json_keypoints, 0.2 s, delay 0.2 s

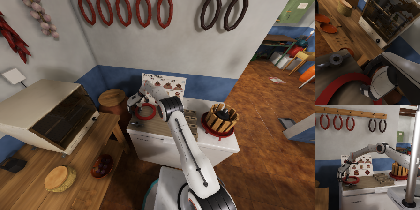R 602 499 884, 2 -4 -100, -38 93 -4, 38, tips 21 36 176, 34 96 178, 9 96 177, -14 57 94, -31 56 84. Base. Head 12 46. Camera 21 175 1636, 68 14 -72, 20 -98 0
{"arm": {"points": [599.1, 503.2, 1003.5, 612.5, 471.8, 884.8, 590.7, 525.6, 882.3], "thumb": [21.1, 36.5, 176.1], "index": [33.6, 96.0, 177.9], "middle": [9.4, 95.8, 177.4], "ring": [-14.0, 57.1, 93.9], "little": [-30.7, 55.9, 84.2]}, "base": [0.0, 0.0, 0.000], "head": [0.205, 0.806]}

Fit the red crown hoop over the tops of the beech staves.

{"arm": {"points": [585.2, 536.9, 1002.2, 598.7, 505.6, 883.5, 576.9, 559.4, 881.0], "thumb": [21.2, 36.8, 176.0], "index": [33.6, 96.1, 177.7], "ring": [-14.0, 57.2, 93.4], "little": [-30.6, 55.9, 84.0]}, "head": [0.204, 0.806]}
